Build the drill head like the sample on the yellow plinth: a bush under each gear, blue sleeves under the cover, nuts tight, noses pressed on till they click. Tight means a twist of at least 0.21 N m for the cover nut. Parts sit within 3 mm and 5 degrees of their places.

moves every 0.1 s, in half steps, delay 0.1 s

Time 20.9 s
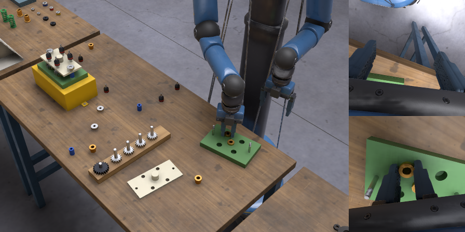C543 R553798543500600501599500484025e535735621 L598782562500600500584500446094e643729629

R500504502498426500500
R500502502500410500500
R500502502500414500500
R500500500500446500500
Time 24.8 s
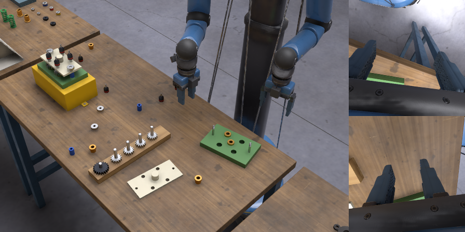C543 R513783577501600500575500566042e528740654 L598782562500600500584500446094e643729629

R419506574502524502500
R419506576500524500500
R419506576500526500500
R419506574502526502500
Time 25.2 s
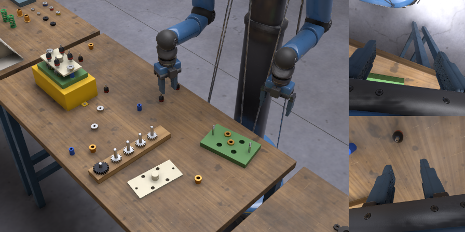C543 R495784594501600500586499550042e534739662 L598782562500600500584500446094e643729629

R419506576502524502500
R419506578502524502500
R421506578502526502500
R421506578502526502500
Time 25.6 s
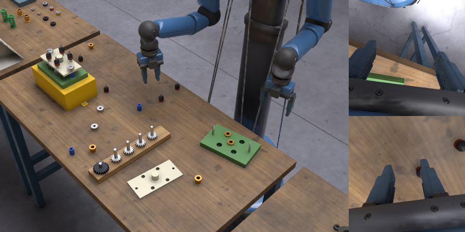C543 R478785611501600500594499533042e539739660 L598782562500600500584500446094e643729629

R421506578502524502500
R421506580502524500500
R423506580502526500500
R423506580502526502500
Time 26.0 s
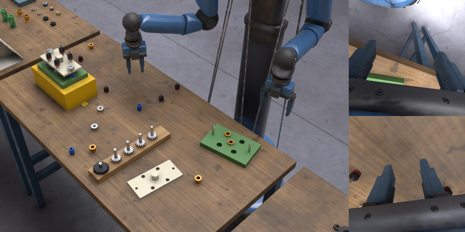C543 R461786628501600499599499514042e535740653 L598782562500600500584500446094e643729629

R422506582502524502500
R422504582502524500500
R424504582502526500500
R424506584502526502500
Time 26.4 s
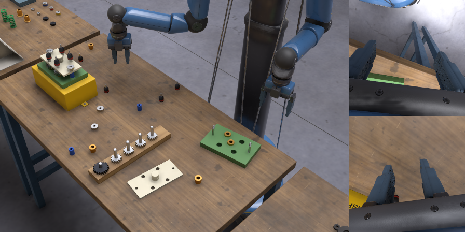C543 R445787645501600500600499495042e523740650 L598782562500600500584500446094e643729629

R424506584502524502500
R424504584502524500500
R426504582500526500500
R428504583500526500500
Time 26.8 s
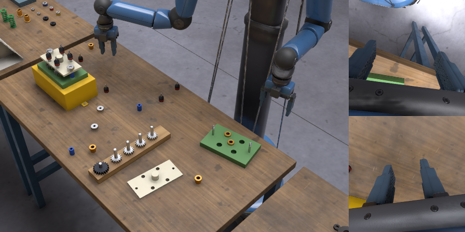C543 R429789664500600500597500476042e507738653 L598782562500600500584500446094e643729629

R430504585502524500500
R432504583502524502500
R435506579502524502500
R447510564502518500500
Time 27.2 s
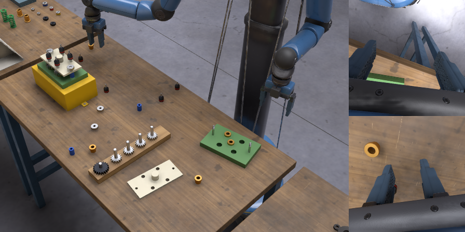C543 R412790684500600500590500456042e486729663 L598782562500600500584500446094e643729629

R465516542500512500500
R481516522500506502500
hold
hold
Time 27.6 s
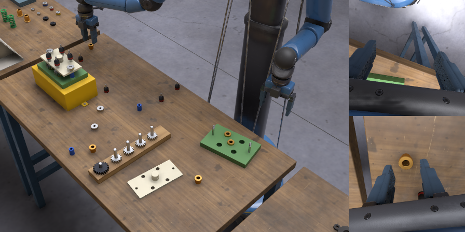C543 R405793693500600500586499449042e480725667 L598782562500600500584500446094e643729629

hold
hold
R500514500
R502526502
